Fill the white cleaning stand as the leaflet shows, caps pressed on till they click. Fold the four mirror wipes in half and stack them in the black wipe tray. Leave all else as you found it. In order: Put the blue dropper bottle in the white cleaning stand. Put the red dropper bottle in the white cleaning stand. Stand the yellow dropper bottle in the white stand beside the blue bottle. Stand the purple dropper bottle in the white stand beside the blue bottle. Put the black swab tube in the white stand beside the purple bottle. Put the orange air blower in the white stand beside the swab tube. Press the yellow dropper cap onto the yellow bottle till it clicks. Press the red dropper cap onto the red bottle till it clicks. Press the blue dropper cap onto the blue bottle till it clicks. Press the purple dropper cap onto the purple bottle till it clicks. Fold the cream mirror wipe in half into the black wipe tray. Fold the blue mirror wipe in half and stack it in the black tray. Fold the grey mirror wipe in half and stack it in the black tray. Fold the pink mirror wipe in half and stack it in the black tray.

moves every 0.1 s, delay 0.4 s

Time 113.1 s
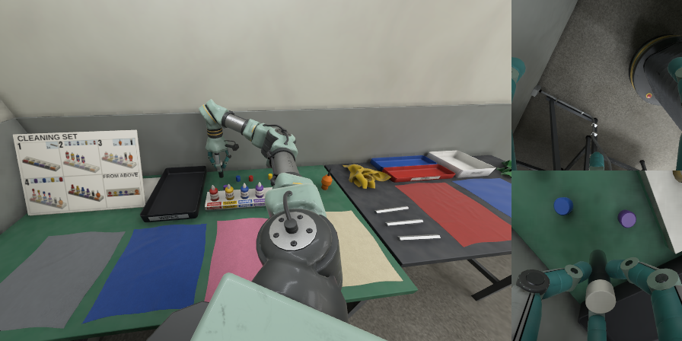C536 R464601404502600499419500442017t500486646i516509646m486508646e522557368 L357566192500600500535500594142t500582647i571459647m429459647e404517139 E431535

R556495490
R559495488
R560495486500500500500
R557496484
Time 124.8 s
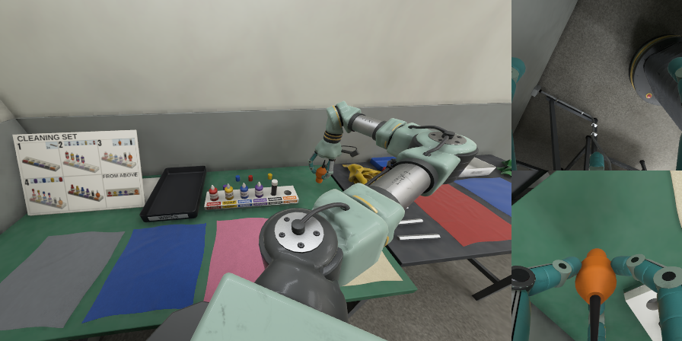C536 R567601389499600502419500442036t500474646i522512646m477513646e596542324 L357566192500600500535500594142t500582647i571459647m429459647e403517140 E431535

R460501484e491505514
R467504486
R477506489
R485505492
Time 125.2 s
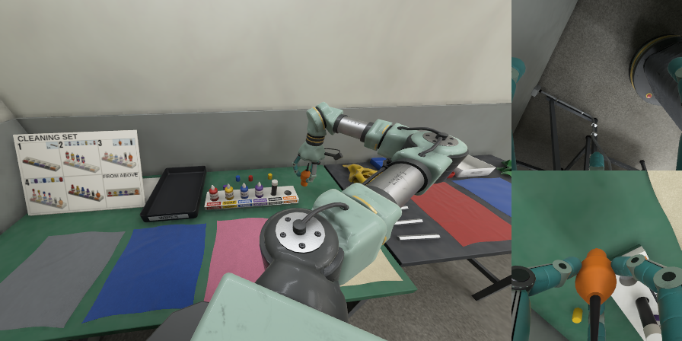C536 R549600383499600502419501442035t500474646i521512646m477513646e594544328 L357566192500600500535500594142t500582647i571459647m429459647e403517140 E431535

R492503495
hold
hold
hold
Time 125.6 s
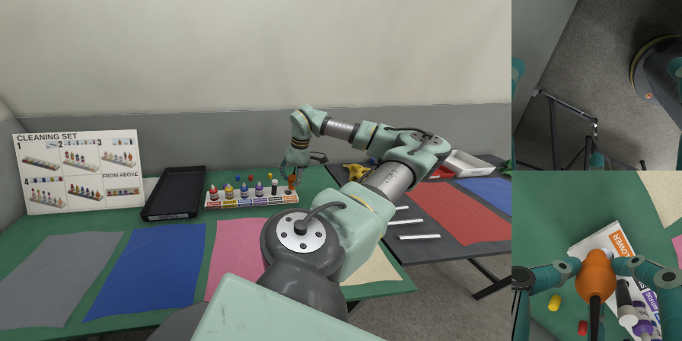C536 R538601378499600502419500442035t500475646i521512646m477513646e592545331 L357566192500600500535500594142t500582647i571459647m429459647e404516140 E431535

R501499499
R501501499
R501503499
R501504499
R501505499
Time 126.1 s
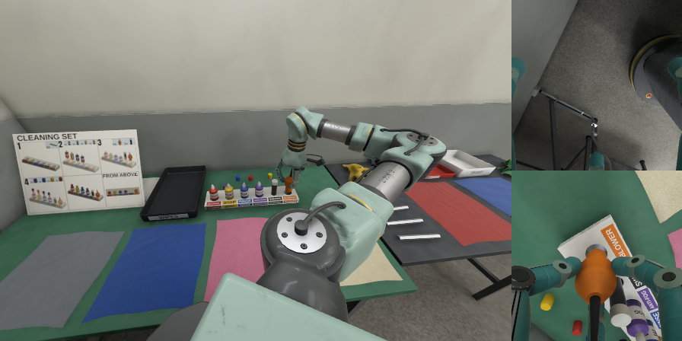C536 R536602378499600502419500442035t500475646i521512646m477513646e591546332 L357566192500600500535500594142t500582647i571459647m429459647e404516140 E431535

R501505499i492496497m509497497
R500506499
R500506499
R500506499
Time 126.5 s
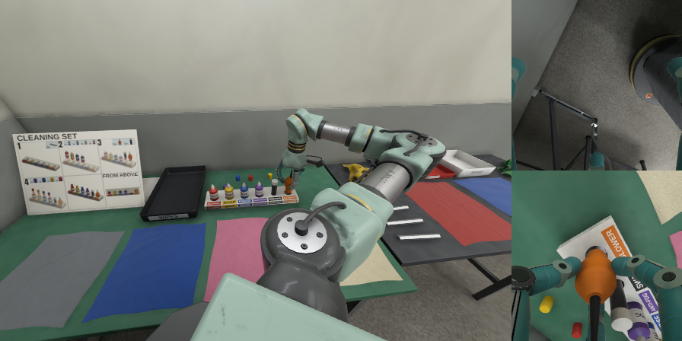C536 R536604378499600502419500442035t500475646i521513646m477513646e592547332 L357566192500600500535500594142t500582647i571459647m429459647e404516140 E431535

R501506499
R501506499
R501505499
hold
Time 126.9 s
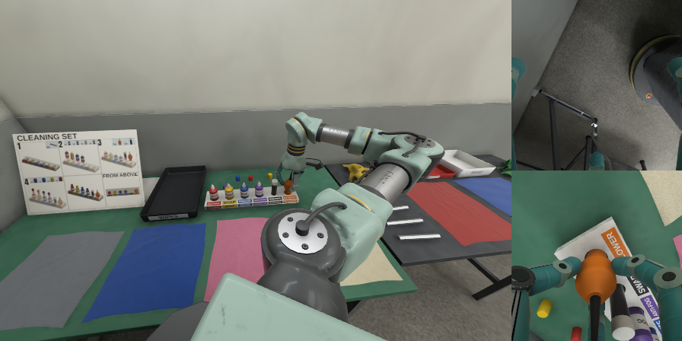C536 R536607378499600502419500442035t500475646i521512646m477513646e592548332 L357566192500600500535500594142t500582647i571459647m429459647e404516140 E431535

R501501499
hold
hold
hold
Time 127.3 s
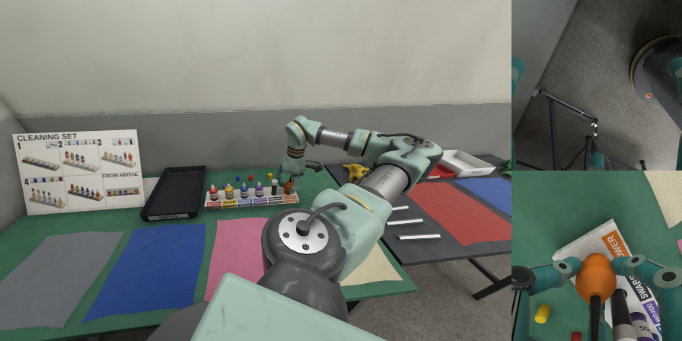C536 R536609378499600502419500442035t500475646i521512646m477513646e592549332 L357566192500600500535500594142t500582647i571459647m429459647e404516140 E431535

R500499499t500504499i494497498m507497498
Rt500501499i498499499m502499499
Rt500499500i501500500m499500500
Rt500498500i502501500m498501500
Rt500497500i503502500m497502500
Rt500496500i503502500m497502500
Rt500492500i507505500m494503500
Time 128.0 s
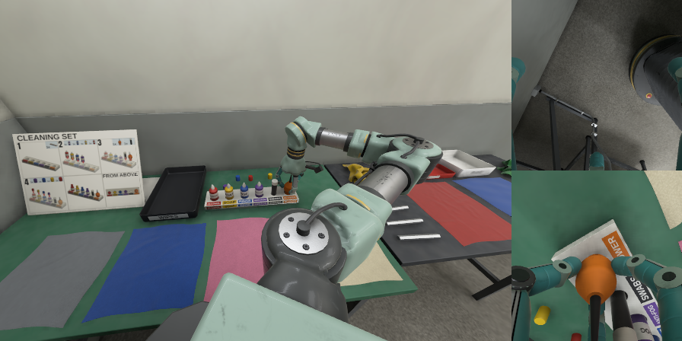C536 R536609378499600502419500442037t500474646i522512647m476514646e592549332 L357566192500600500535500594142t500582647i571459647m429459647e404516140 E431535

hold
Ri505503500m497502500
hold
hold
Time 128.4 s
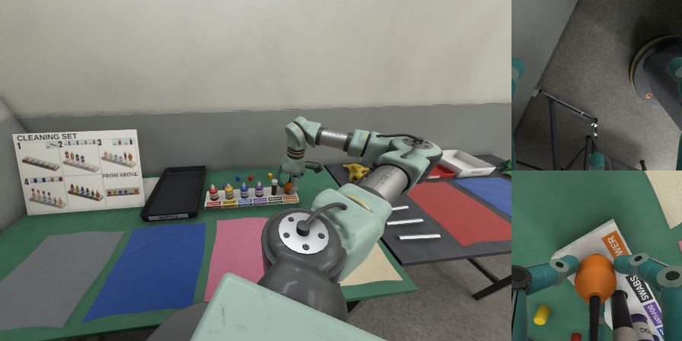C536 R536609378499600502419500442044t500470646i525514647m473516646e592549332 L357566192500600500535500594142t500582647i571459647m429459647e404516140 E431535

hold
R501484499
R501469499e499490501
R500459500
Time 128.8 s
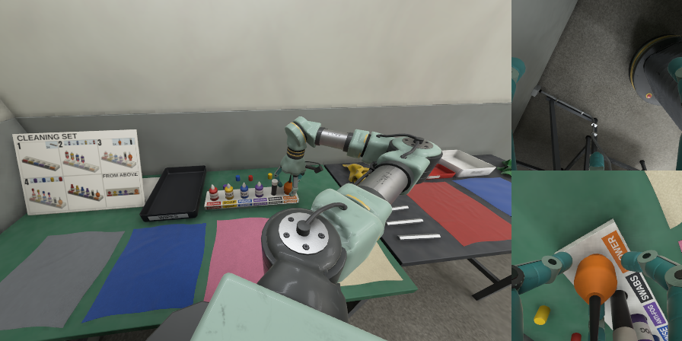C536 R536609378499600502419500442056t500464646i531518647m469518646e592549332 L357566192500600500535500594142t500582647i571459647m429459647e404516140 E431535

R499458503
R496461510499500499500
R493464515498500499500
R493476513498500499500
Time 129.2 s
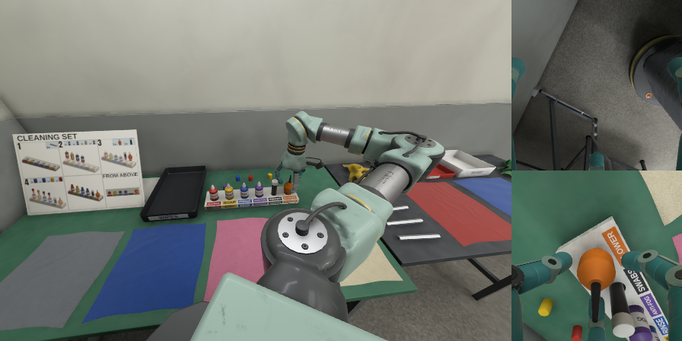C536 R536601378498600502419500442056t500464646i531518647m469518646e592546332 L357566192500600500535500594142t500582647i571459647m429459647e403516140 E431535

R496488506
R500496501
hold
hold
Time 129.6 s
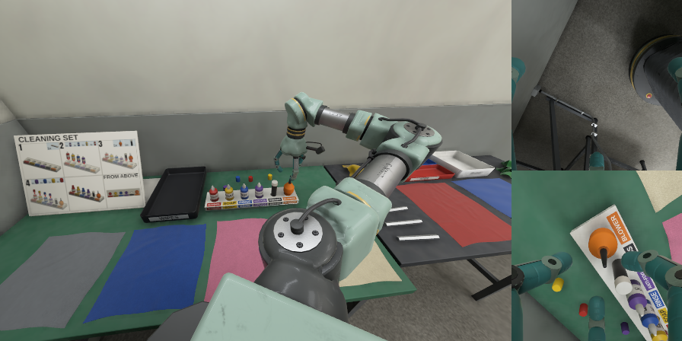C536 R534590382500600500419500442056t500464646i531518647m469518646e587540336 L357567192500600500535500594142t500582647i571459647m429459647e403517140 E431535

hold
hold
R496499506t500504500i495497500m504498500
R492499515
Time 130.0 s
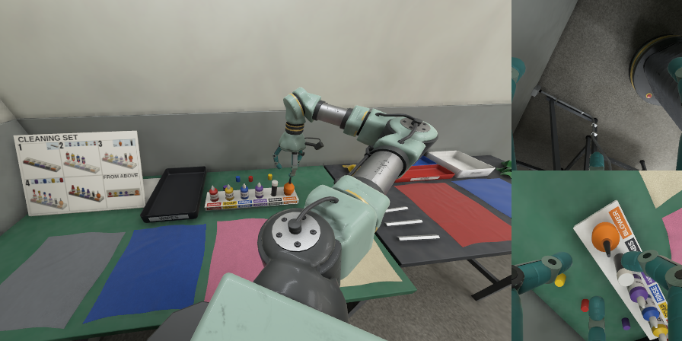C536 R534590383500600500419500442056t500464646i531518647m469518646e587539336 L357567192500600500535500594142t500582647i571459647m429459647e404517140 E431535

R486501526t500504500m504498500
R482503533t500504500i495497500m504498500
R479506537t500504500m504498500e469508530
R479509537t500504500m503498500
R482512534i496498499m503498499
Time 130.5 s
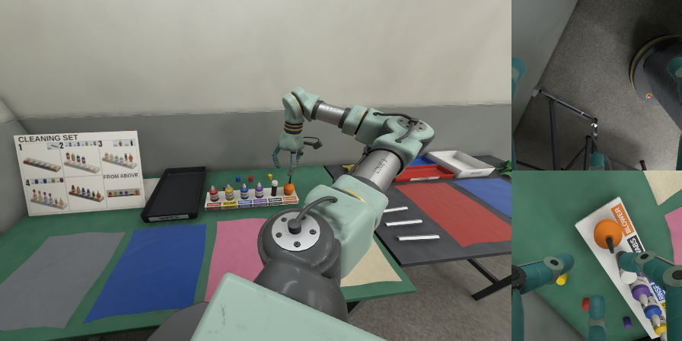C536 R532590386500600500419500442048t500468646i527516647m472516646e583539340 L357567192500600500535500594142t500582647i571459647m429459647e403517140 E431535

R486515529i499500500m501499500
R490523525t500502500i496498499m503498499
R492530521t500500501i501501500m500500501
R494535516
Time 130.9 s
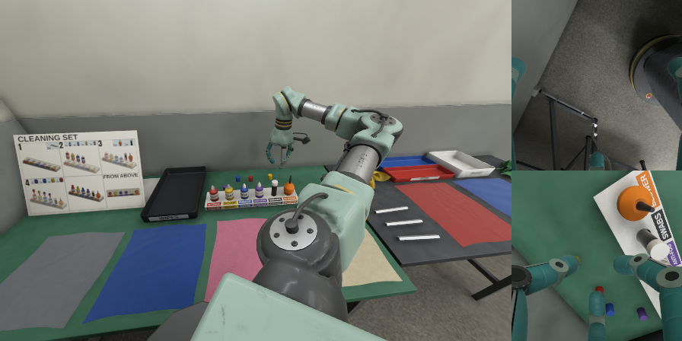C536 R525593399500600500419499442039t500472646i523514647m476514646e573541350 L357567192500600500535500594142t500582647i571459647m429459647e404517140 E431535

R496535512t500499500
R498530507
R499522503i501500500
R500511501
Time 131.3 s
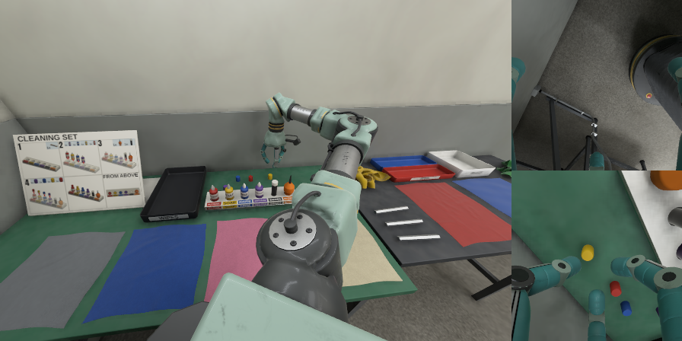C536 R521601408500600500419500442036t500473647i521513646m478513646e566545355 L357566192500600500535500594142t500582647i571459647m429459647e404517140 E431535

R500504499
hold
hold
hold
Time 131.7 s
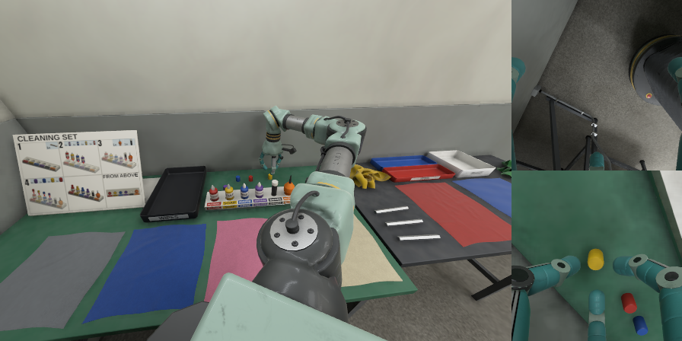C536 R520612411500600500419500442038t500473646i523514646m477513647e564547356 L357566192500600500535500594142t500582647i571459647m429459647e404517140 E431535

R501500499t500501500i498499500m503498499
R501502499t500505498i494496498m507496497
R500505499t500501500i499499500m502499499
R500507499t500504499i495497498m505497498
R500509499t500499501i500500501m499500501
